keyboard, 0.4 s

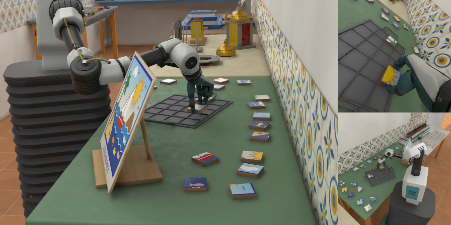R 80 495 1594, 1 100 1, 50 -1 87, 51, tips 15 13 124, 23 80 125, 6 80 125, -10 43 56, -22 41 51. Base. Camera 1341, -1 31 95, 100 4 0

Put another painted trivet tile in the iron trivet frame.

> f16 j1 x15
